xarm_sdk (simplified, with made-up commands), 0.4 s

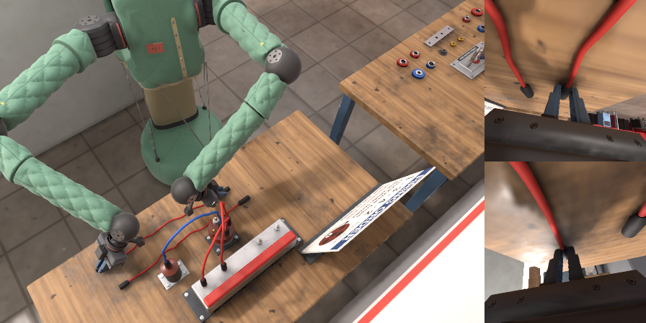R 858 -473 17, 13 -62 -77, 98 21 0, 11. L 754 -6 17, -14 63 -77, -98 -22 0, 17. Base. Camera 1352 -178 1242, -48 20 -85, 39 92 0
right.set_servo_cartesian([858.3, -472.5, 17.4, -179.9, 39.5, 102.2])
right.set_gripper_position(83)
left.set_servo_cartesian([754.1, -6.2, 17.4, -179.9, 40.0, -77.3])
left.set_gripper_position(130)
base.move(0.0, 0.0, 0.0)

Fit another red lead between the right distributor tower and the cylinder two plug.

right.set_servo_cartesian([858.6, -471.7, 21.2, -180.2, 38.0, 102.0])
right.set_gripper_position(0)
left.set_servo_cartesian([754.3, -5.1, 20.9, -179.9, 38.0, -77.3])
left.set_gripper_position(0)
base.move(0.1, 0.0, 0.0)
